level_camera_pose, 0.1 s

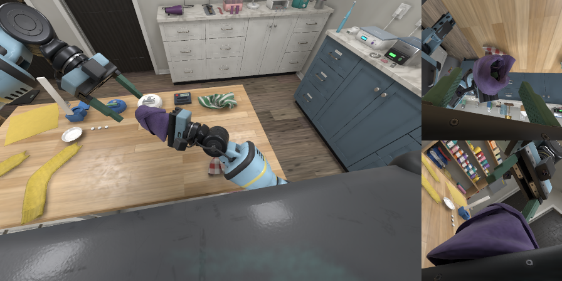R -182 318 298, -95 -13 28, 21 -94 29, 13. L -226 276 312, 63 75 -18, 28 -1 96, 85. Base. Head -10 55. Camera 1381, 0 82 57, 100 0 0
R454580325405487528521406529013 L444569328563575482528499596085 B500500500 E500500

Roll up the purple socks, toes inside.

R454580325405487528525416547013 L442570329568570481528499596085
